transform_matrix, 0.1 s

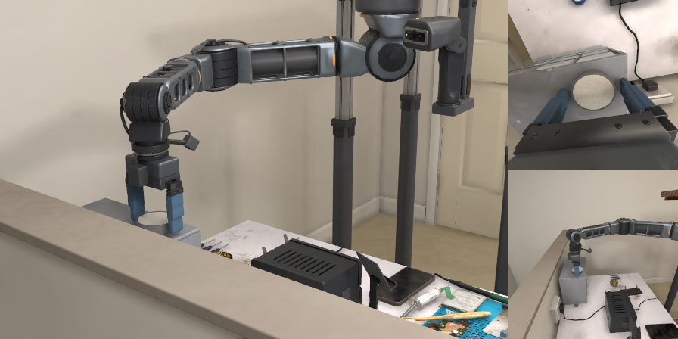R 945 -115 239, -1 0 -100, 0 100 0, 94. Camera 1743 803 719, -73 -61 -31, -64 77 -2
matrix: -1.000 0.002 -0.005 0.945 0.002 1.000 0.005 -0.115 0.005 0.005 -1.000 0.239; gripper: 0.094

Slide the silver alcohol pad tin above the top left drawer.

matrix: -1.000 0.002 -0.004 0.945 0.002 1.000 0.003 -0.116 0.004 0.003 -1.000 0.255
